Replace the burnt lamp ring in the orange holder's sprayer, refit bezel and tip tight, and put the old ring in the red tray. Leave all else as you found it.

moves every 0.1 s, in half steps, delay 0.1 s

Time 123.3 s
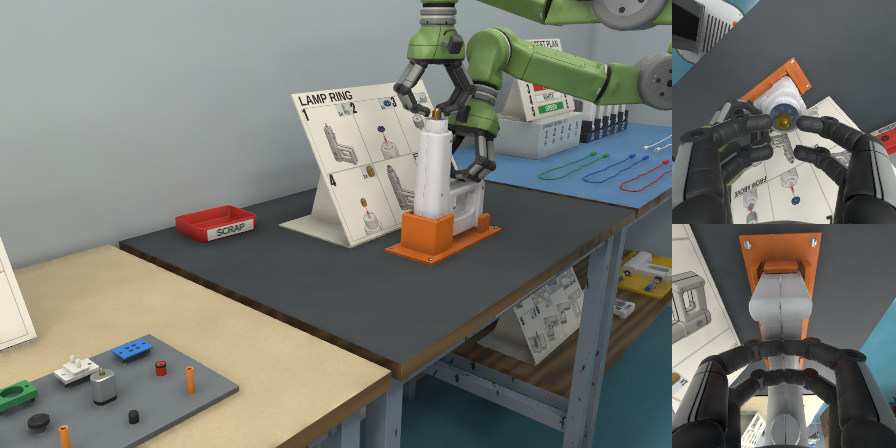C519 R557575535475593472575500433000t518494629i518504629m482506631r482494630e649529541 L542543524501600500405500470022t518519630i518481630m482481630r482519630e602493477

L491500487500388500500
L491498485500388500500
L495498482500388500500
L499498482500386502500
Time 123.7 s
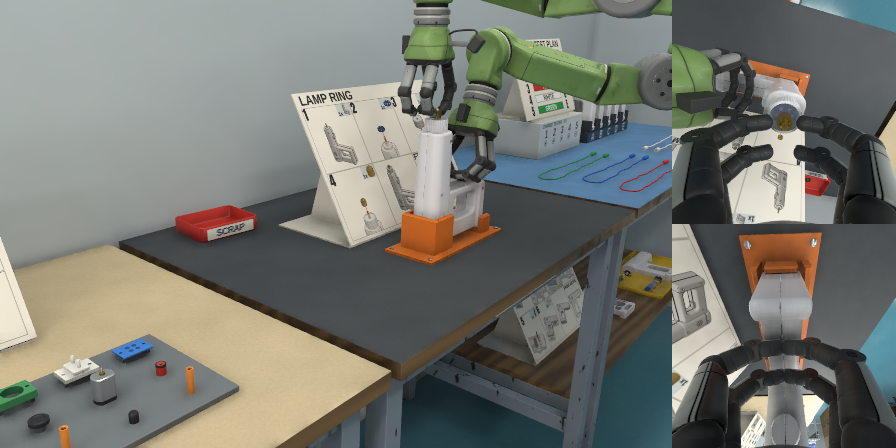C519 R557575535475593472575500433000t518494629i518505629m482506631r482494630e649529541 L540543521500600500459500409022t518519630i518481630m482481630r482519630e601489476

L503500482500386502500e505498488
L507500482500386500500e505506488
L509498483502386500500e507508490
L511498485500386500500e509504489
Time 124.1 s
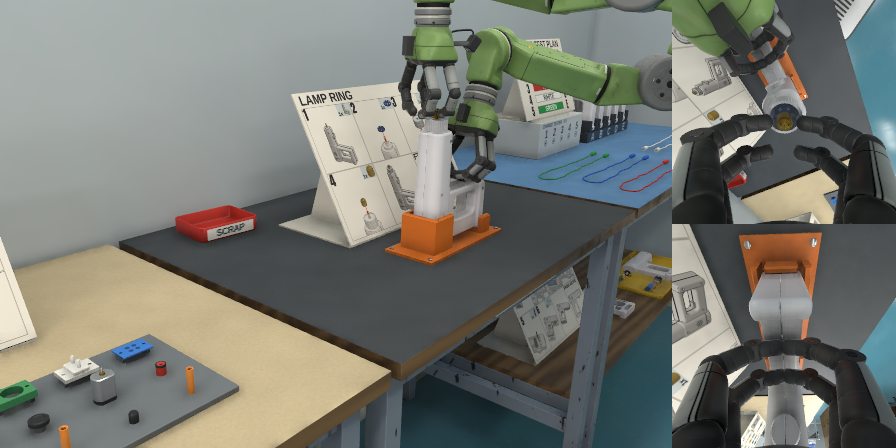C519 R557575535475593472575500433000t518494629i518504629m482506631r482494630e648529541 L540543518500600500542500409022t518519630i518481630m482481630r482519630e603488474

L515500487500388500500e509508491
Re500504500 L517500491500386500500e511500491
L518500495500386500500e512500495
L518500497500394500500e510500495
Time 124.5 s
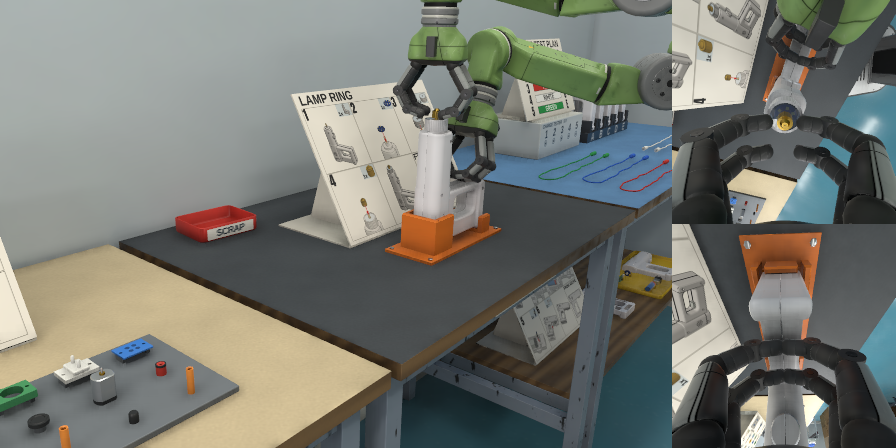C519 R557575535475593472575500433000t518494629i518504629m482506631r482494630e648529541 L542543515500600500596500471022t518519630i518481630m482481630r482519630e606489471

L512500499500434500500
L506500500500476500500
hold
hold
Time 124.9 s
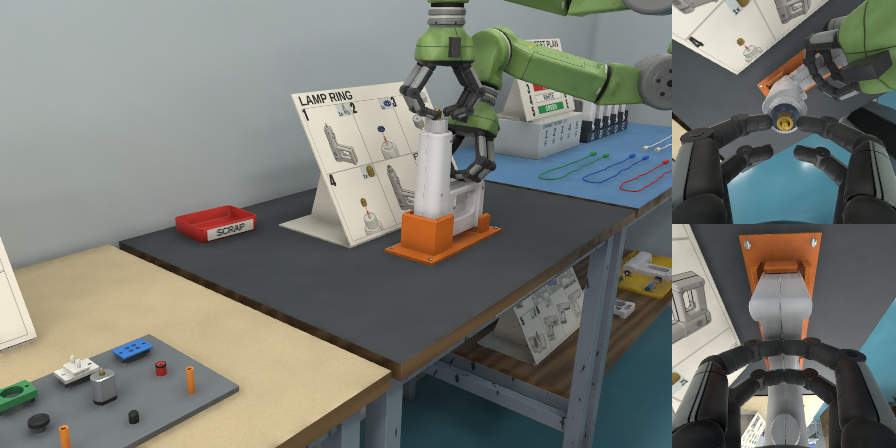C519 R557575535475593472575500433000t518494629i518504629m482506631r482494630e648529541 L545543515500600500598500522022t518519630i518481630m482481630r482519630e608489471

Lt500497500i500502500m500503500r500497500
Lt500495500i500505500m500505500r500495500
hold
Lt500496500i500505500m500505500r500495500
Lt500500501i500505500m500505500r500495500
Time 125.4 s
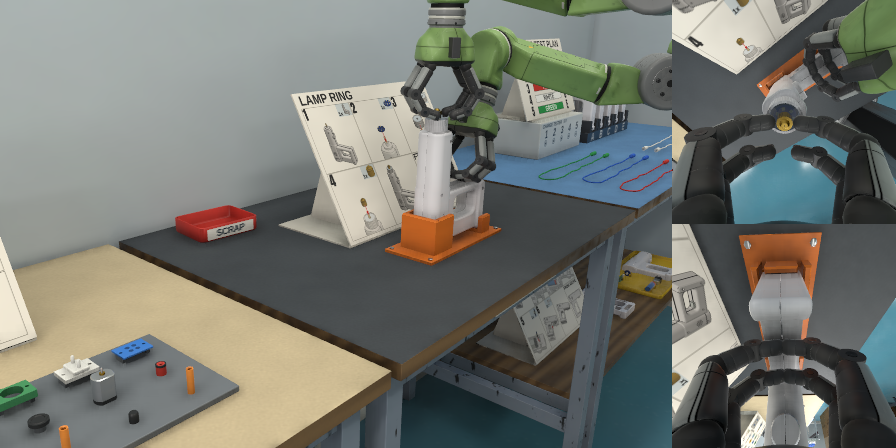C519 R557575535475593472575500433000t518494629i518505629m482506631r482494630e648529541 L545543515500600500598500521015t518515630i518484630m482485630r482515630e608489471

Lt500502500i500499500m500505500r500495500
Li500499500m500505500r500495500
Lm500505500r500495500
Lm500505500r500495500
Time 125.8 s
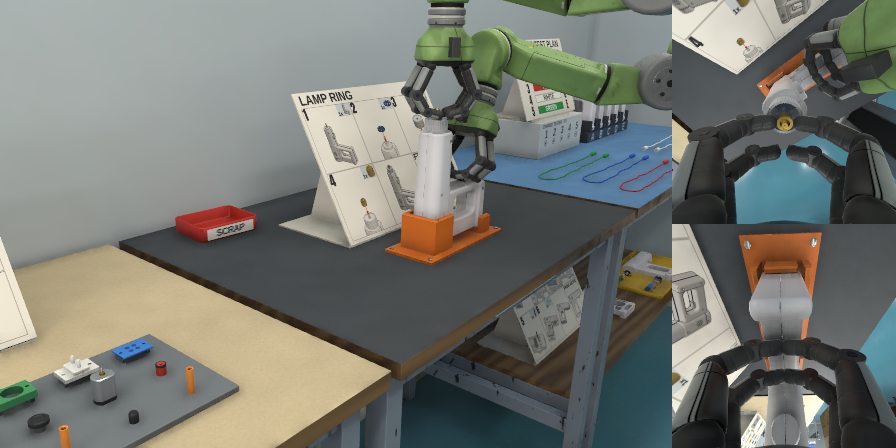C519 R557575535475593472575500433000t518494629i518505629m482506631r482494630e648529541 L545543515500600500598500521016t518516631i518485631m482490630r482510631e608489471

Lt500498500i500501500m500501500r500499500
Lt500494498i500508496m500506496r500494496
Lt500490496i500514493m500512492r500488492
L500498498500508500500t500488494i500517490m500515489r500485489
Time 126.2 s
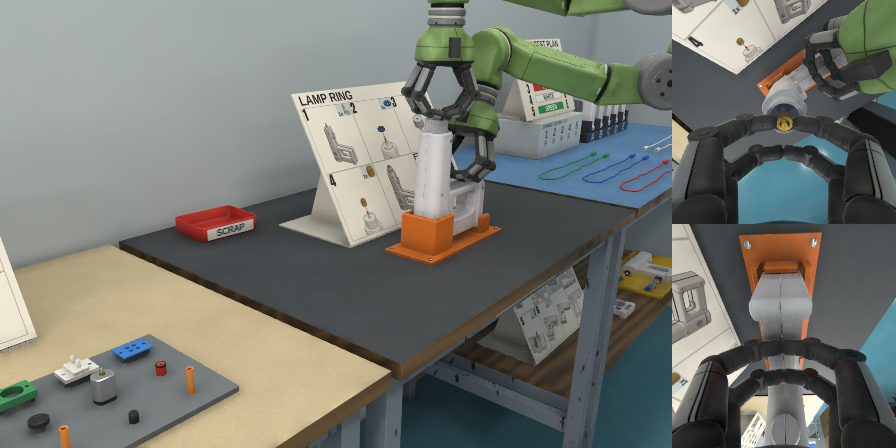C519 R557575535475593472575500433000t518494629i518505629m482506631r482494630e648529541 L545543515500600500598500521012t518514630i518486630m482494630r482506630e608489471

L494498498500546500500
L486498501502588500500i500517491m500515491r500485491
L484498503502610500500
L484498505500614500500
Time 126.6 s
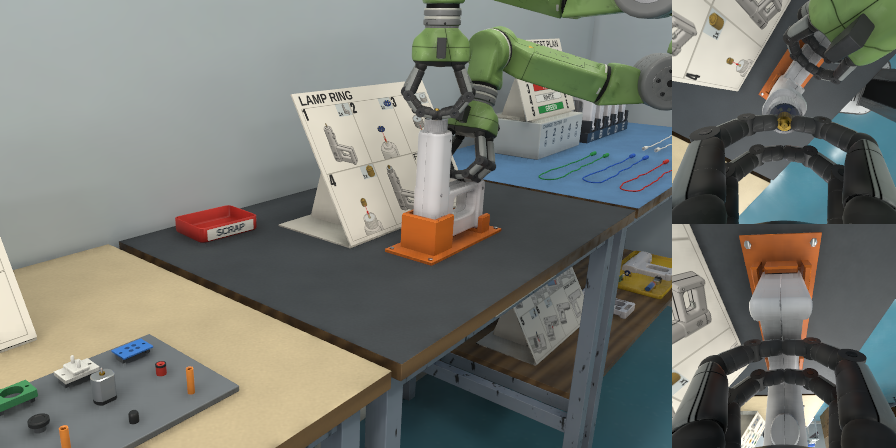C519 R557575535475593472575500433000t518494629i518504629m482506631r482494630e648529541 L543543515500600500597500477010t518513630i518487630m482494630r482506630e606490471

Re498500500 L489498509500614500500t501489493m500515490r500485490e481518513
L491498511500614500500
L493498512500614500500
L497500514500614500500
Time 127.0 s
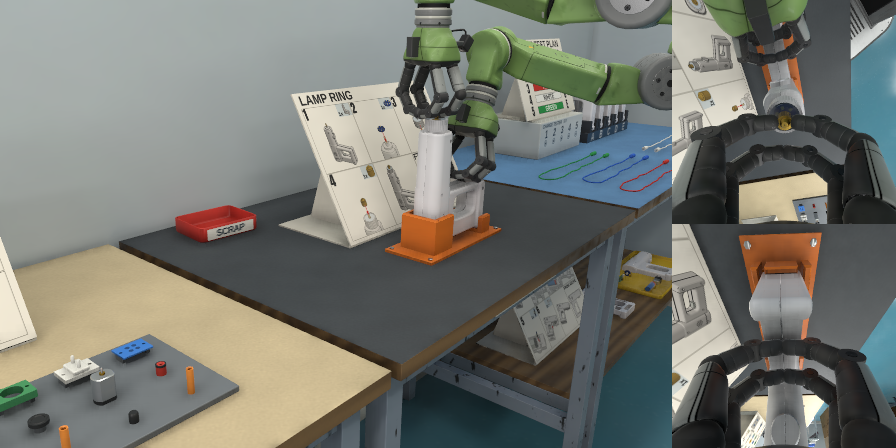C519 R557575535475593472575500433000t518494629i518505629m482506631r482494630e649529541 L540543517501600500547500412010t519513630i518487630m482494630r482506630e602493474

L501500516500612502500
L503498516500612500500
L507498516500614500500
Re498498500 L511500513502614500500e499522510
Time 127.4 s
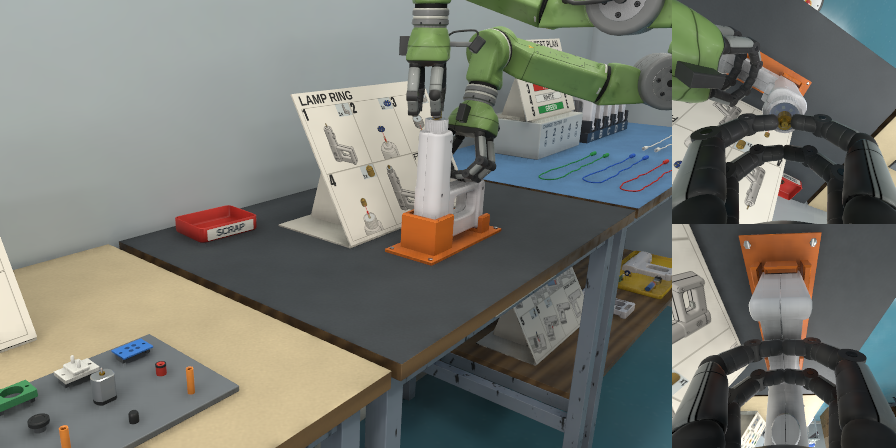C519 R557575535475593472575500433000t518494629i518504629m482506631r482494630e649529541 L539543521501600500465500406010t519513630i518487631m482494630r482506630e601496476

Re500496500 L513500511502614500500e501524508
Re500496500 L514500507500614500500e503520508
L518500505500612500500
L518500501500612500500
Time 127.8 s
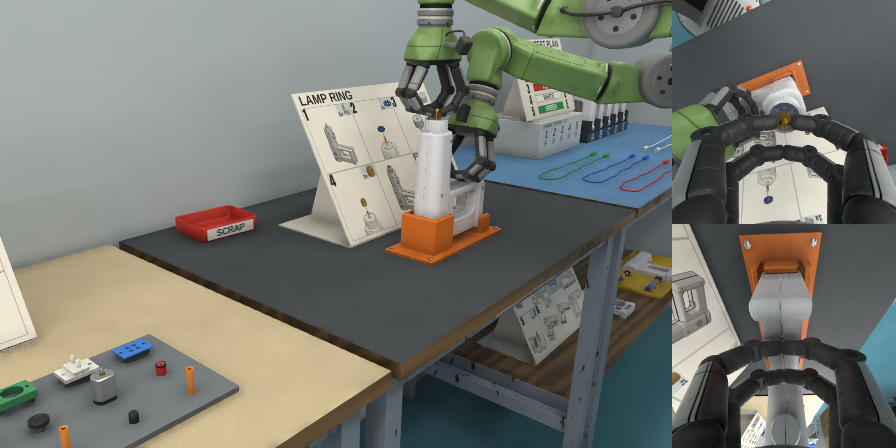C519 R557575535475593472575500433000t518494629i518505629m482506631r482494630e649528541 L542543524500600500407500464010t519513630i518487631m482494630r482506630e601500478

L518500497500614500500
L518500493500614502500e512508495
Re498510500 L515500489500614500500e513496491
L513500487500614500500e511496489
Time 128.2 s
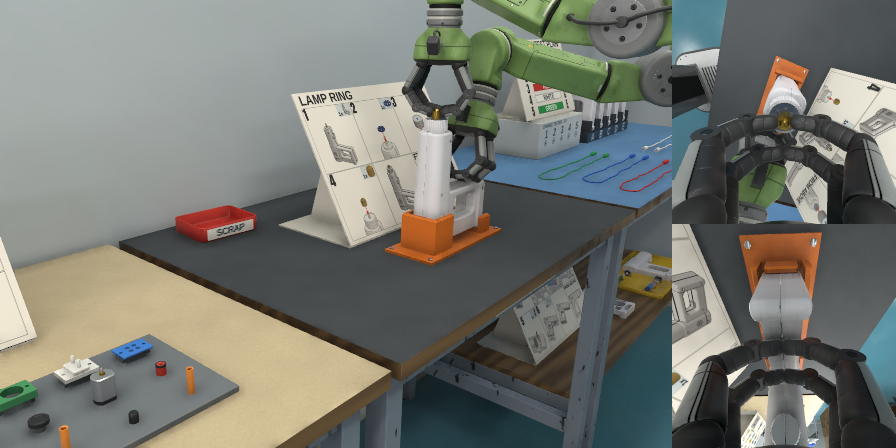C519 R558575535475593472575500434000t518494629i518505629m482506631r482494630e649527541 L546543524500600500411500546010t519513630i518487631m482494630r482506630e603503478

L511500483500614500500
L509498483500606500500
L505498488500566500500t499490494i501517490
Li501517490
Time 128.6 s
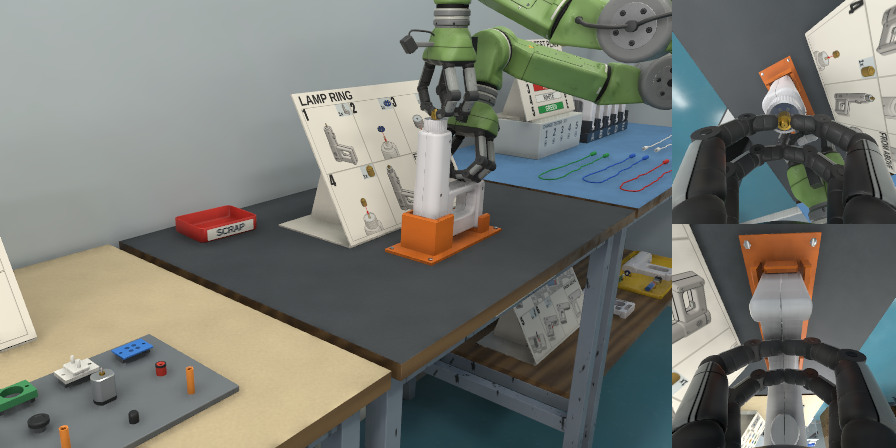C519 R557575535475593472575500433000t518494629i518505629m482506631r482494630e649528541 L548543521500600500470500595010t519513630i518487631m482494630r482506630e606504476

L502500498500504500500i501517490
Li501517490
Li501517490
Lt500492496i501513493m500512493r500488493
Lt500497499i500505498m500504498r500496498
Lt500501500i500499500m500499500r500501500
Lt500501500
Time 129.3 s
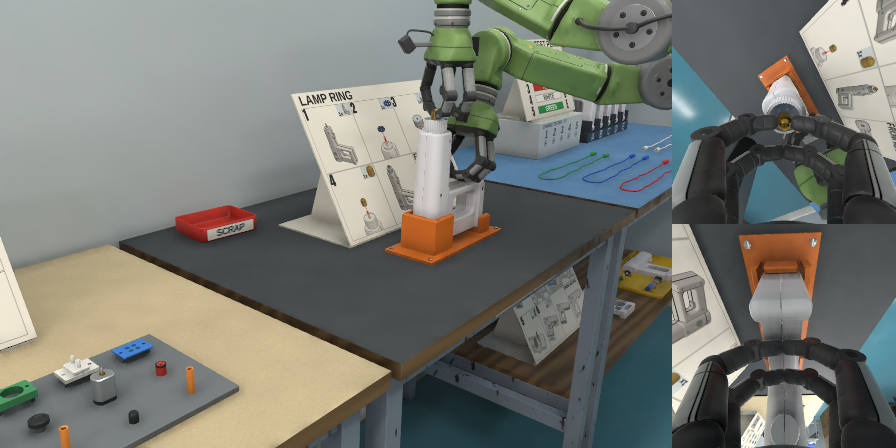C519 R557575535475593472575500433000t518494629i518505629m482506631r482494630e649528541 L548543521500600500474500597012t518514631i518486631m482493630r482507631e606505476

Lt500502500i500498500m500498500r500502500
Lt500502500i500498500m500498500r500502500
L500498500500492500500t500506500i500494500m500493500r500507500
L498498506500454500500t500506500i500493500m500489500r500511500
L495496510500410500500t500503500i500496500
L491496513500390500500i500500499
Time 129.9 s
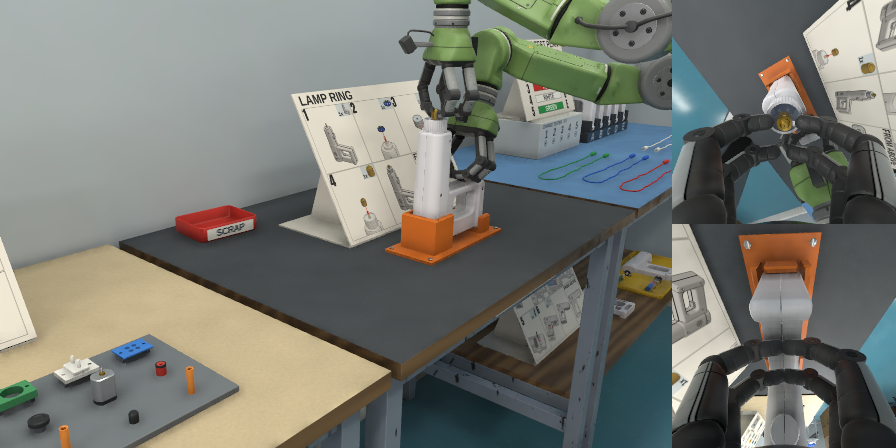C519 R557575535475593472575500433000t518494629i518505629m482506631r482494630e649528541 L548543521500600500461500592023t518520631i518481631m482487630r482512630e605504476

L489498511502386500500t500498500i500502500
L486498507500386502500
L484498503500386502500i500501500
L484498499500388500500e488482503
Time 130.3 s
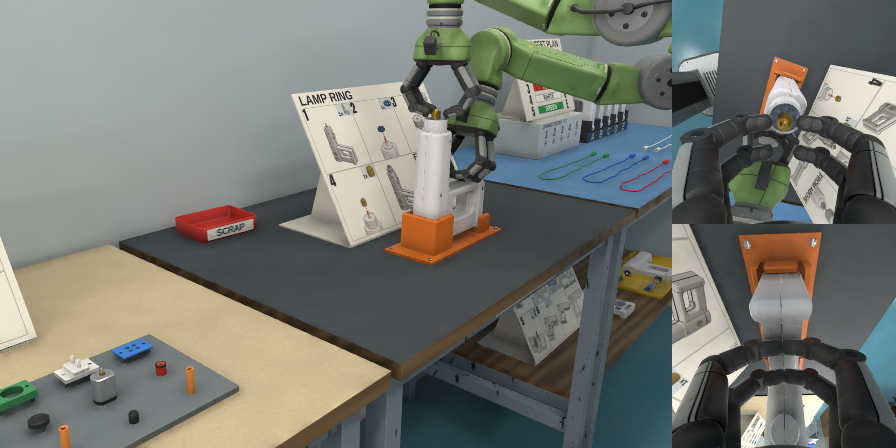C519 R557575535475593472575500433000t518494629i518505629m482506631r482494630e649528541 L545543524500600500405500532022t518519631i518481631m482481631r482519631e604498477

L484498495500386500500
L486500493500386500500
L487498491500388500500
L489498487500386502500
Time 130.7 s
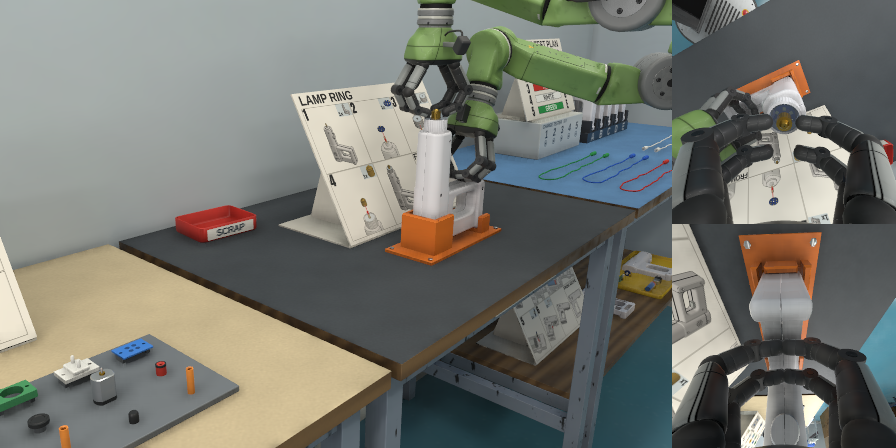C519 R557575535475593472575500433000t518494629i518505629m482506631r482494630e649528541 L541543523501600500413500451022t518519631i518481631m482481631r482519631e602494477

L493498484500386502500
L497500482500386500500
L499498482500388500500
L503500482500388500500e503492490
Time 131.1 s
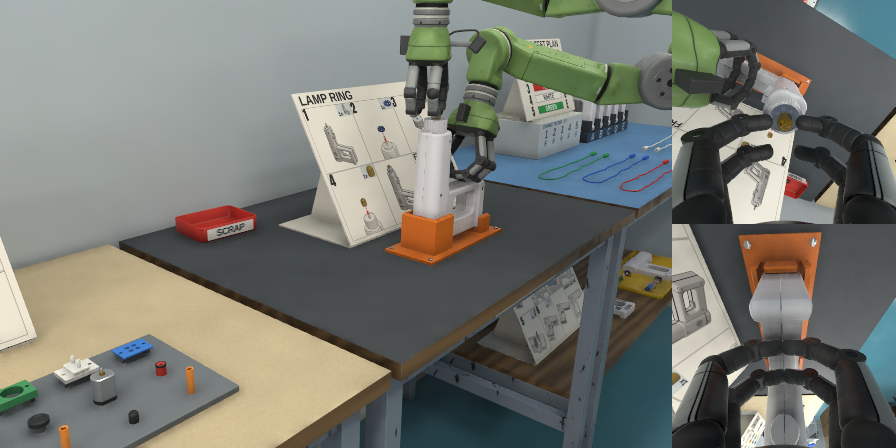C519 R557575535475593472575500433000t518494629i518505629m482506631r482494630e649528541 L539543520500600500480500402022t518519631i518481631m482481631r482519631e602489475

L505498482500386500500e505504490
L509498483500386500500e507504490
Re498504500 L511498485500386500500e509502489
L515500489500386500500e511502491
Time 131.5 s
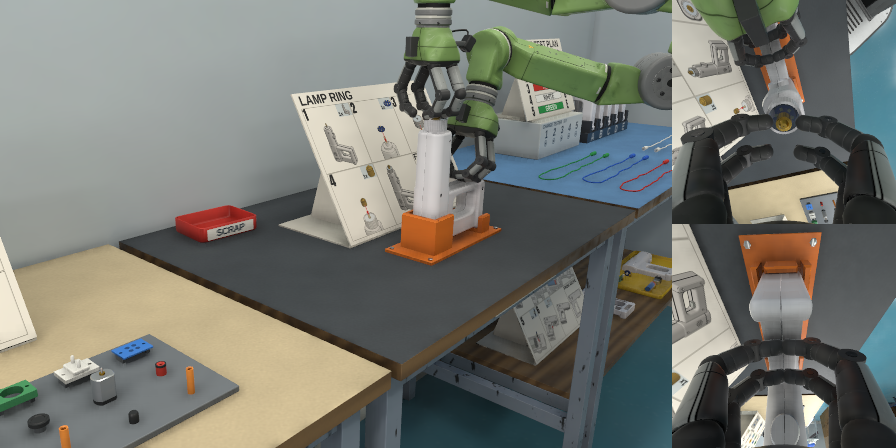C519 R557575535475593472575500433000t518494629i518505629m482506631r482494630e649528541 L540543517500600500560500420022t518519631i518481631m482481631r482519631e603489473

L517500491500388500500e511506491
L518498495500388500500e512502493
L518502497500394500500e510506495
L512502499500432500500
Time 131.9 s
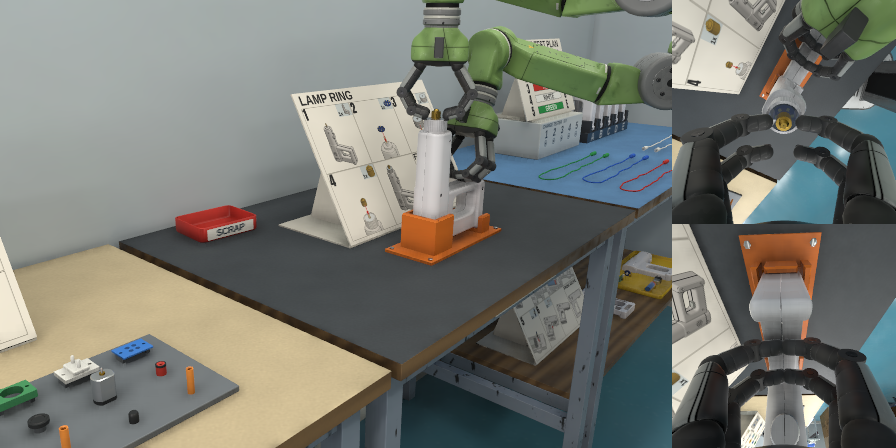C519 R558575535475593472575500433000t518494629i518505629m482506631r482494630e649528541 L543543515500600500600500492022t518519631i518481631m482481631r482519631e606489471

hold
hold
hold
Lt500495500i500505500m500505500r500495500
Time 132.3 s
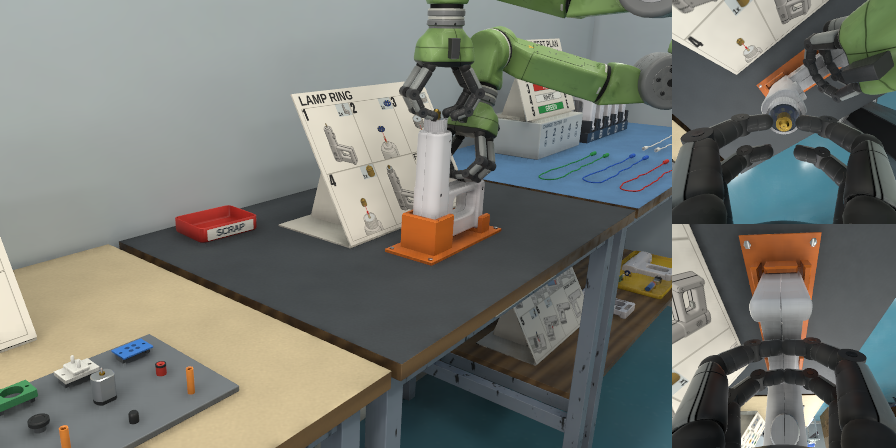C519 R557575535475593472575500433000t518494629i518505629m482506631r482494630e649528541 L545543515500600500598500521022t518519631i518481631m482481631r482519631e607490471

hold
Li500505500m500505500r500495500
Lt500497500i500505500m500505500r500495500
Lt500502500i500500499m500505500r500495500
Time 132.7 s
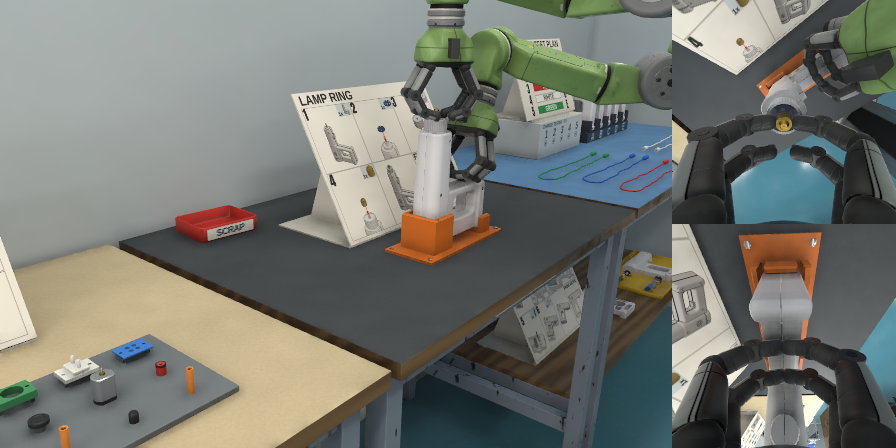C519 R557575535475593472575500433000t518494629i518505629m482506631r482494630e649528541 L545543515500600500598500521013t518514631i518485631m482486631r482514631e607490471

Li500500499m500505500r500495500
Lm500505500r500495500
Lm500505500r500495500
Lm500505500r500495500
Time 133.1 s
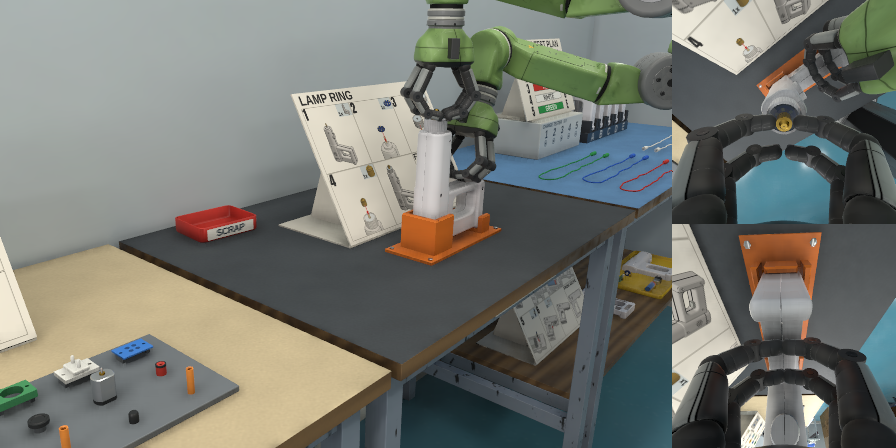C519 R557575535475593472575500433000t518494629i518505629m482506631r482494630e649528541 L545543515500600500598500521015t518516631i518485631m482491631r482508631e607490471

Lt500495498i500506498m500504497r500496497
Lt500488494i500515492m500513490r500487490
Lt500483489i500523484m500520482r500479482
Lt500484489i500524483m500521482r500479482
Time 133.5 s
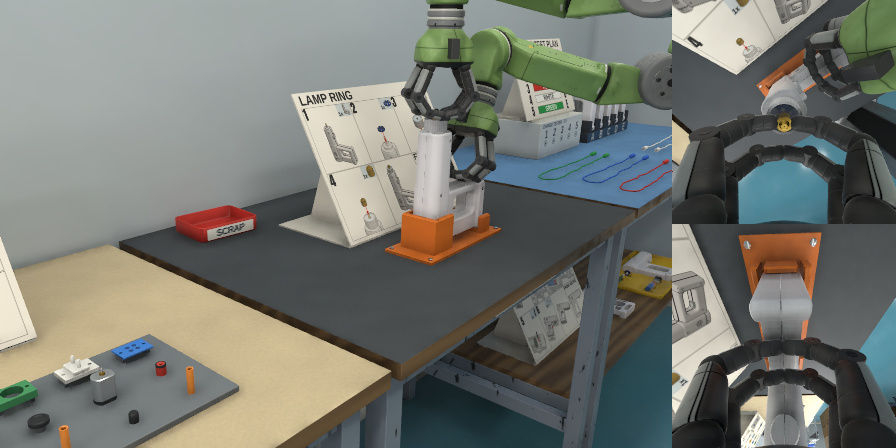C519 R557575535475593472575500433000t518494629i518505629m482506631r482494630e649528541 L545544515500600500598500521010t518513630i518487630m482494629r482506629e607490471

Lt500483490i500525483m500523483r500477483
L498496498500526500500m500522484r500478484
L492498499500570500500
L486498501500604500500t501484489i500526482
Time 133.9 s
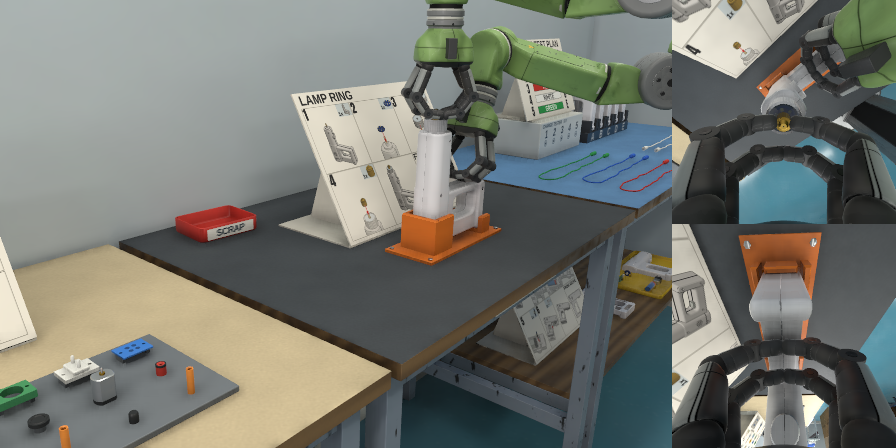C519 R558575535475593472575500433000t518494629i518505629m482506631r482494630e649528541 L544543515500600500600500507010t518512630i518486631m482495629r482505629e607490471

L484498503500614500500
Re500500500 L486498507502616500500e481518511
Re500498500 L489498513502616500500e481520513
Re500496500 L493498514500616500500e483516515
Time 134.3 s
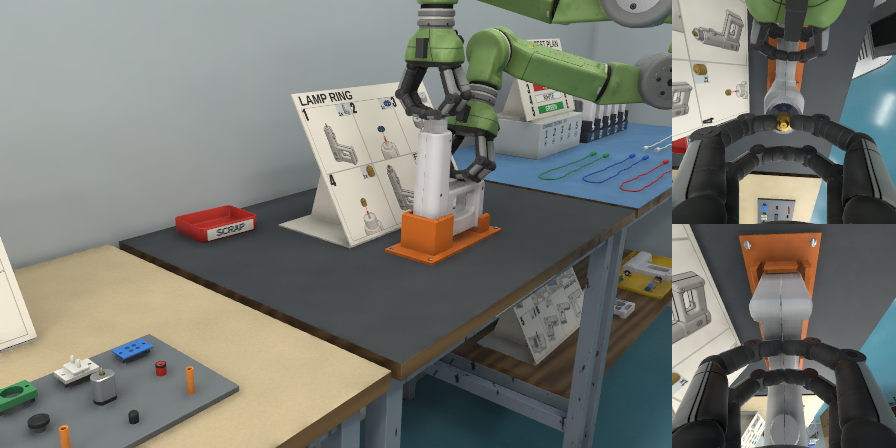C519 R557575535475593472575500433000t518494629i518505629m482506631r482494630e649528541 L540543516500600500571500430009t520512630i518486630m482495629r482505629e604493472

L495498516500616500500
L499498518500616500500
L503498518500616500500
L507498516500616500500
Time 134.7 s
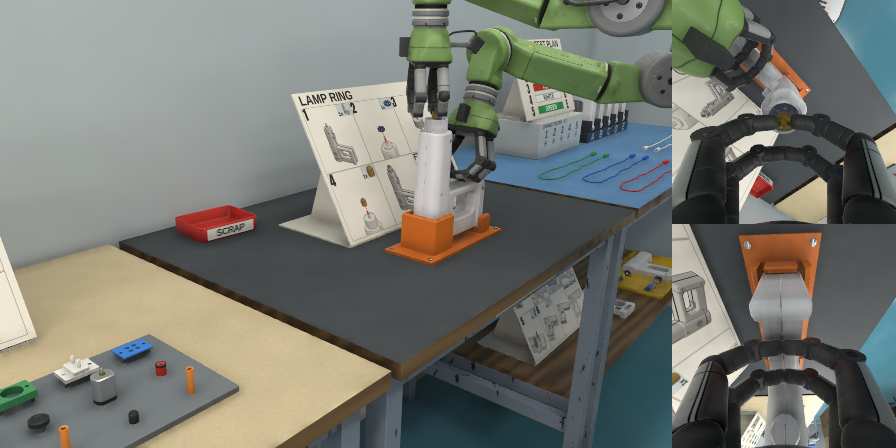C519 R558575535475593472575500433000t518494629i518505629m482506631r482494630e649528541 L539543520500600500494500400009t520512630i518487630m482495629r482505629e601496475

L511498515500616500500
L513498513500616500500
L517498511502616500500
L518498507500614500500
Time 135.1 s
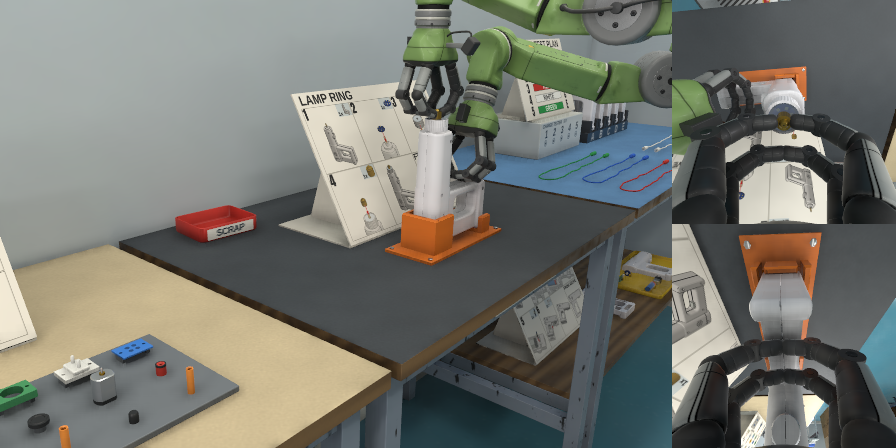C519 R557575535475593472575500433000t518494629i518505629m482506631r482494630e649528541 L541544523500600500420500441009t520512630i518487630m482495629r482505629e601499478

L520498503500614500500
L520498499500614500500
L518498495500616500500
Re496510500 L517498491500614500500e510500493
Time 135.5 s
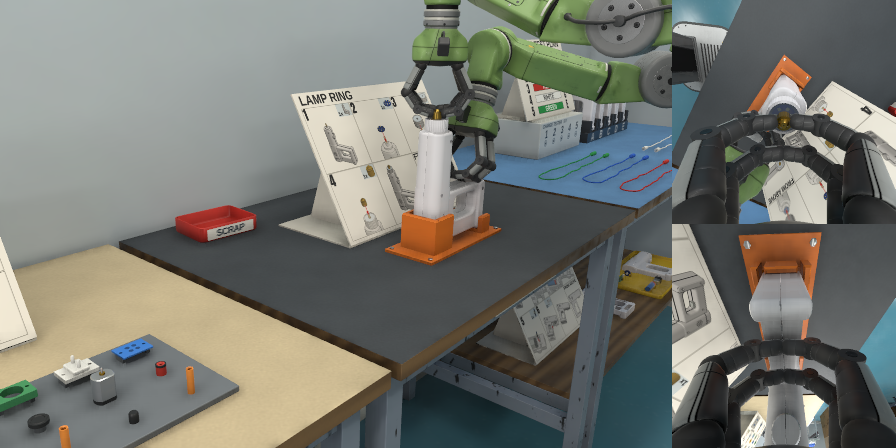C519 R557575535475593472575500433000t518494629i518505629m482506631r482494630e649528541 L545544524500600500402500522009t520512630i518487631m482495629r482505629e603503478

L515498489500610500500e511494489
L513498485500606500500e507498490
L509498483500604500500i501525482r500478483e505506492
L507498488500582500500i501525482
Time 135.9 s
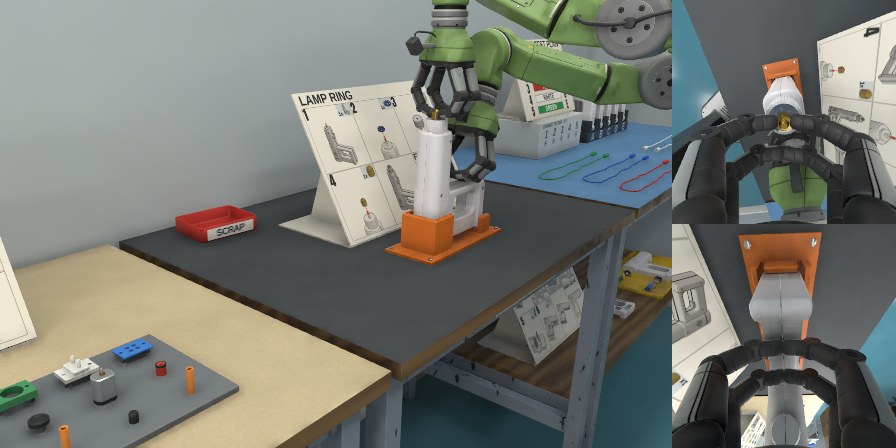C519 R557575535475593472575500433000t518494629i518505629m482506631r482494630e649528541 L548544522500600500449500586009t520512631i518487631m482495629r482505629e605503476

L503498492500540500500t498483488i501525482
L502500498500512500500t498483487i502526481
Li502525481
Li502525481
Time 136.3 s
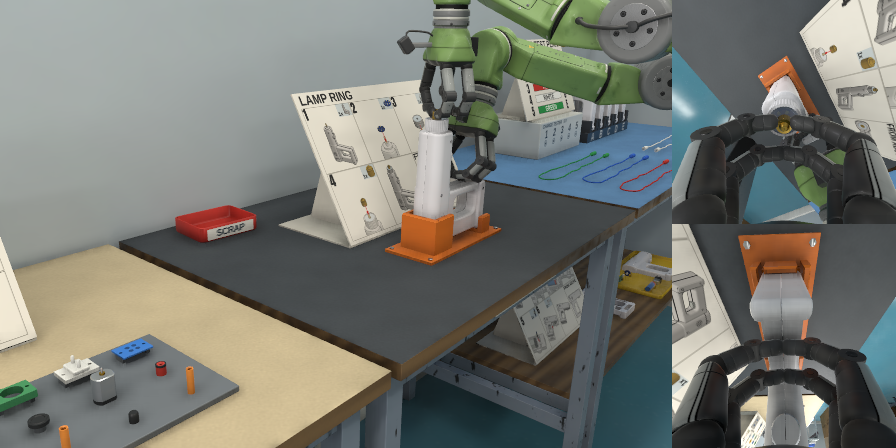C519 R558575535475593472575500433000t518494629i518505629m482506631r482494630e649528541 L548543520500600500474500597010t518512631i518487631m482495629r482505629e606505475

Rt500503498i500493496m500492495r500508495 Lt501491494i501514492m500512492r500488492
Rt500494501i500505500m500504499r500496499 Lt501500500i500501500m500501500r500499500
Rt500482501i500519501m500518500r500483500 Lt500501500i500499500m500499500r500501500
Rt500479503i500523502m500522500r500478500 Lt500502500i500498500m500499500r500501500
Rt500479504i500523502 Lt500503500i500498500m500499499r500501499
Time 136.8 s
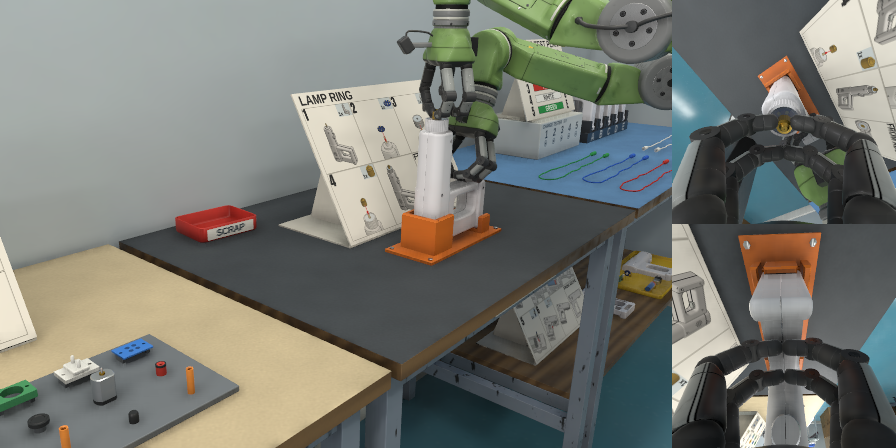C519 R558575535475593472575500433003t518489628i518508628m482509630r482491630e649528541 L548543520500600500474500597011t518513631i518486631m482494630r482506630e606505475

Rt500484503i500518501 Lt500503500i500497500m500498500r500502500
Rt500487503i500513501 L502492498t500508500i500491499m500489500r500512500
Rt500491505i500499499m500498499r500502499 L502478498t500513499i500487500m500483501r500517501
Rt500502502i500489498m500493498r500507498 L501468492500498500500t500515500i500484502m500479501r500521501
